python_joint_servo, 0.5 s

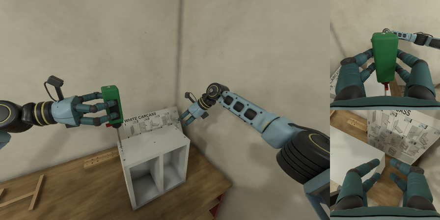R joints 96 24 -83 49 -72 68 -123, 693 -103 347, 34 51 -79, 83 -56 0, 20, tips 18 -18 131, 19 18 131, -19 18 131, -19 -19 131. L joints 46 68 -20 114 136 -46 48, 483 153 527, 36 -93 -3, -93 -36 -2, 35, tips 19 24 129, 19 -27 131, -19 -26 131, -19 25 131. Torso joints 791. Base. Head -1 27. Camera 147 0 681, 89 -1 -45, -1 -100 0
right.servo_j([1.672, 0.411, -1.449, 0.853, -1.264, 1.181, -2.140])
right.gripper.move(0.020)
right.move_thumb(0.018, -0.018, 0.131)
right.move_index(0.019, 0.018, 0.131)
right.move_middle(-0.019, 0.018, 0.131)
right.move_ring(-0.019, -0.019, 0.131)
left.servo_j([0.803, 1.182, -0.355, 1.991, 2.372, -0.797, 0.832])
left.gripper.move(0.035)
left.move_thumb(0.019, 0.024, 0.129)
left.move_index(0.019, -0.027, 0.131)
left.move_middle(-0.019, -0.026, 0.131)
left.move_ring(-0.019, 0.025, 0.131)
torso.move(0.791)
base.move(0.000, 0.000, 0.000)
head.move(-0.013, 0.464)

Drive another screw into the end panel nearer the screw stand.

right.servo_j([1.672, 0.413, -1.449, 0.856, -1.265, 1.180, -2.139])
right.gripper.move(0.019)
right.move_thumb(0.018, -0.018, 0.132)
right.move_ring(-0.019, -0.018, 0.131)
left.servo_j([0.697, 1.193, -0.320, 2.015, 2.395, -0.772, 0.758])
left.gripper.move(0.020)
left.move_thumb(0.019, -0.016, 0.105)
left.move_index(0.018, 0.030, 0.084)
left.move_middle(-0.020, 0.030, 0.083)
left.move_ring(-0.020, -0.030, 0.085)
